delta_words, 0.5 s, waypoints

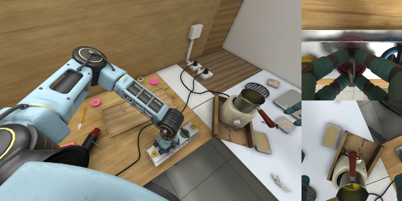R 465 299 185, 0 100 0, -100 0 -7, 112, tips 19 -66 131, 19 66 131, -19 66 131, -19 -66 131. L 64 573 190, 0 100 -1, 84 0 54, 4, tips 19 10 131, 19 -10 131, -19 -10 131, -19 10 131. Base. Head 26 51. Camera 627, 0 78 62, 100 0 0

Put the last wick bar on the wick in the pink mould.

R left 4 down 7 away 61 close 38t500522500i500478500m500478500r500522500 L up 5 away 1 tipaway 0 open 18t500514500i500486500m500486500r500513500 B500500500 E497499
